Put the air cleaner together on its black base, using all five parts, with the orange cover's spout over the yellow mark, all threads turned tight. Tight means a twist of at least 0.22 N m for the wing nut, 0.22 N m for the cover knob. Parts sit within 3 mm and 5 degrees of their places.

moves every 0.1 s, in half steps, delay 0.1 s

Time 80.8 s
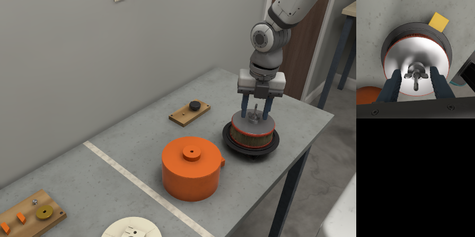C536 R559630426500600500600500508046e591492387

R500500500501374498500
R500500500500402500462
R500500500500450500500
R500500500500486500500
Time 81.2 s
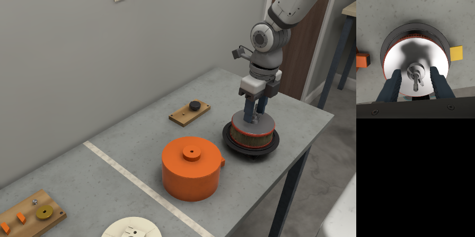C536 R559630426500600500566500575046e591493388

hold
hold
hold
hold
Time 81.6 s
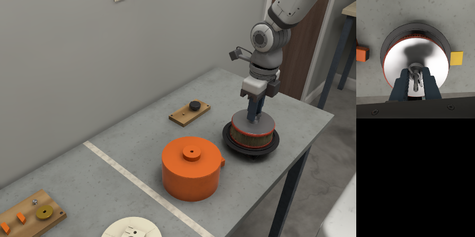C536 R559630426500600500565500576015e591493388

hold
R501498498500522500500
R501498498500560500500
R501500498500590500500
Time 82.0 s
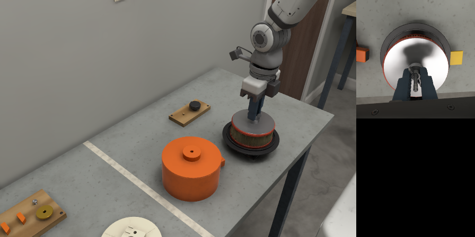C536 R559630426500600500572500569014e591493387

R501500498499600502500
R501500498499592502500
R501498498499574502500
R500498497499562502500
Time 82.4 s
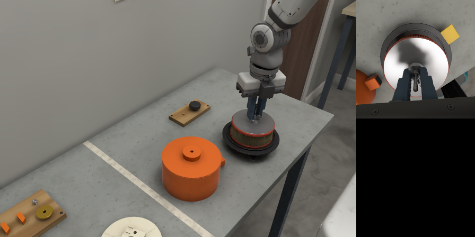C536 R560630426500600501599500510014e591493387

R498498499499558502500
R498498499499558502500
R498498499499558502500
R498498499499546502500
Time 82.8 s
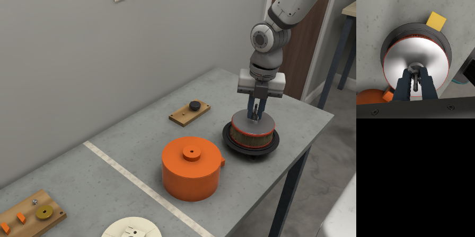C536 R560630426500600500594500467015e591493388

R498498499499526502500
hold
hold
R498498499499506502531
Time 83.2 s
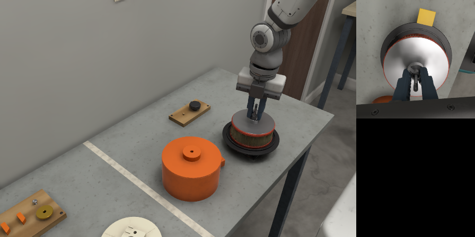C536 R560630426500600500591500458015e591493388

hold
hold
R500500500
hold
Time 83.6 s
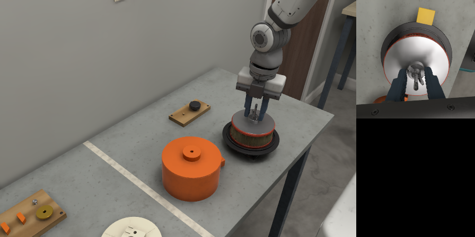C536 R560630426500600500590500456042e591493388

hold
hold
hold
R500478500500500500516
R498454499500498500500
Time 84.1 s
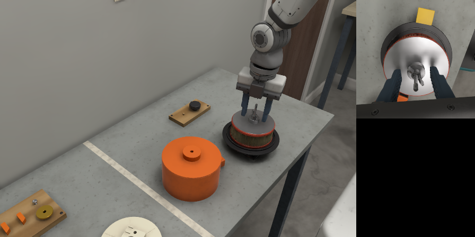C536 R560630426500600500590500456046e592492387

R493426492500494500500
R483414485500486500500
R464422471500470500500
R445446457501454498500
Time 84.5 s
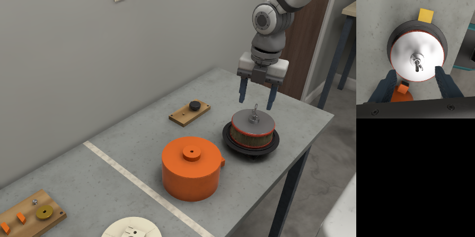C536 R557615424499600500593501462062e599486376

R425476443501436498500
R411498432500422500500
R405510426498410499500
R404516425498406499500
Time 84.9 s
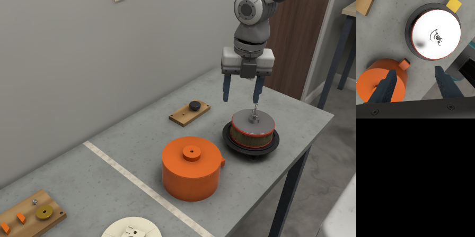C536 R539611410500600501598500518062e593487371

R405522426499412502500
R409528428499424502500
R425542440499442502500
R441556455500460500500
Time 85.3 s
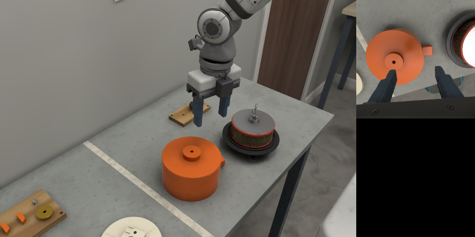C536 R522615397500600500577500564062e580491369

R466558475499478502500
R485548489499490502500
R498526499
hold
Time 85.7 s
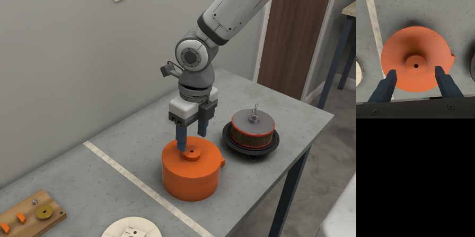C536 R516626392500600500567500574062e572496370

R500500500500500500500
hold
R500502500
R503518500
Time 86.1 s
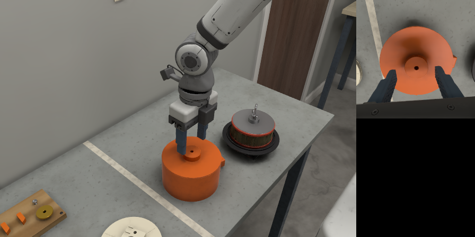C536 R516626392500600500567500574062e572496370

R504534501500498500500
R502540501
R502534501
R501518498
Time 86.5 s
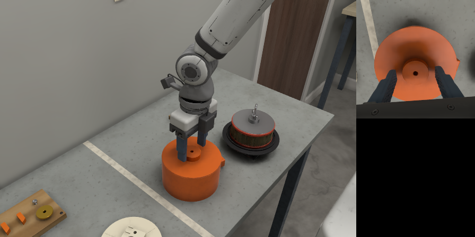C536 R517634392500600500566500575062e567499372

hold
hold
R499500502500500500474
R499500502
hold
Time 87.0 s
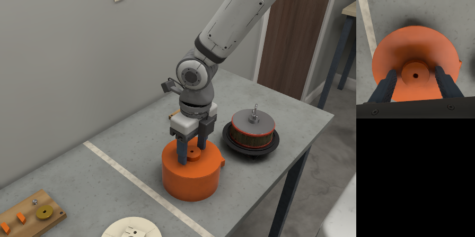C536 R517634392500600500566500575062e567500373

hold
hold
hold
hold
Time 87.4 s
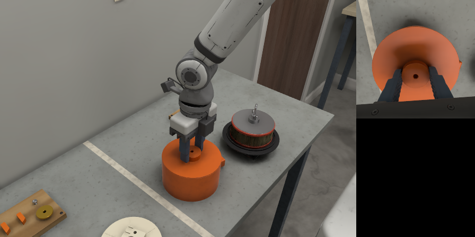C536 R517634392500600500566500575042e567500373

R500500500500500500492
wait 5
R501476498
R501452498
R503420500500498500500
R503404502500496500500
